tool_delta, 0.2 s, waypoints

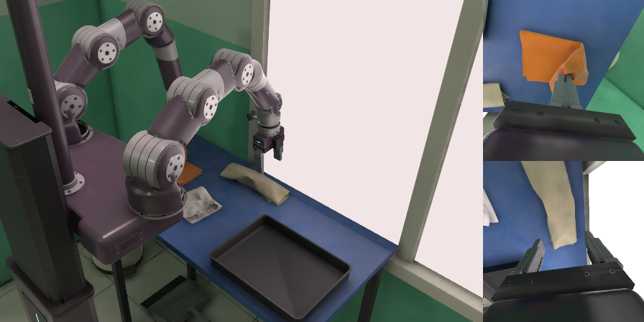R 100 926 1310, 5 100 5, 68 -7 73, 78. L -219 945 1424, -14 99 11, -77 -17 62, 2. Base. Camera 1041, 1 58 82, 100 -1 0

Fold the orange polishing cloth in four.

R500500500 L501481505493499500503 B500500500
